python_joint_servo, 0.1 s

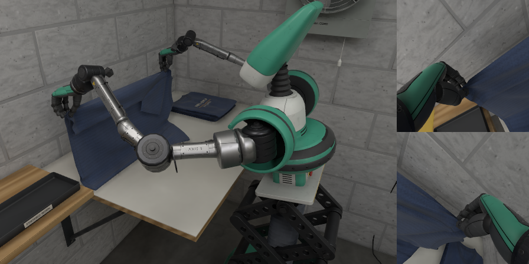R joints 103 44 -68 67 -118 67 -159, 724 -314 1097, 21 -6 -98, 98 1 21, 0, tips 17 40 124, 21 56 127, 2 52 126, -13 47 122, -28 49 109. L joints 89 36 -42 68 45 -77 16, 722 301 1098, 21 5 -98, -98 0 -21, 0, tips 16 -42 123, 19 -59 126, 2 -55 125, -13 -50 122, -27 -52 109. Torso joints 207. Base. Camera -143 984 1563, 40 -79 -47, -89 -46 1
right.servo_j([1.791, 0.768, -1.194, 1.170, -2.066, 1.177, -2.779])
right.gripper.move(0.000)
right.move_thumb(0.017, 0.040, 0.124)
right.move_index(0.021, 0.056, 0.127)
right.move_middle(0.002, 0.052, 0.126)
right.move_ring(-0.013, 0.047, 0.122)
right.move_little(-0.028, 0.049, 0.109)
left.servo_j([1.555, 0.630, -0.738, 1.191, 0.786, -1.351, 0.272])
left.gripper.move(0.000)
left.move_thumb(0.016, -0.042, 0.123)
left.move_index(0.019, -0.059, 0.126)
left.move_middle(0.002, -0.055, 0.125)
left.move_ring(-0.013, -0.050, 0.122)
left.move_little(-0.027, -0.052, 0.109)
torso.move(0.207)
base.move(0.000, 0.000, 0.000)

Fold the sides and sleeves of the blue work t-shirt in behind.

right.move_thumb(0.021, 0.078, 0.102)
right.move_index(0.019, 0.029, 0.114)
right.move_middle(0.005, 0.039, 0.118)
right.move_ring(-0.012, 0.047, 0.121)
left.move_thumb(0.020, -0.077, 0.102)
left.move_index(0.020, -0.035, 0.115)
left.move_middle(0.004, -0.043, 0.119)
